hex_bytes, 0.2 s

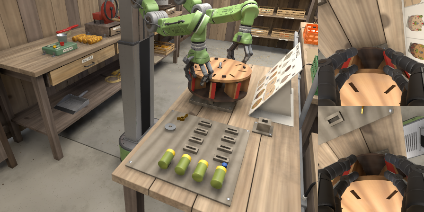R 183 448 985, 11 99 9, -70 1 71, 50, tips 18 -33 146, 18 33 147, -18 33 146, -18 -33 146. L 427 445 1222, -8 99 -9, 70 -1 -72, 50, tips 18 33 147, 18 -33 147, -18 -33 147, -18 33 146. Base. Camera 1414, 1 52 86, 100 -1 0

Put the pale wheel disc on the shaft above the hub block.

80D7FD8478008008009A28008008008008008008008047F480080080080A80A8528008008009A1800800800800800800800800800800800800800800800
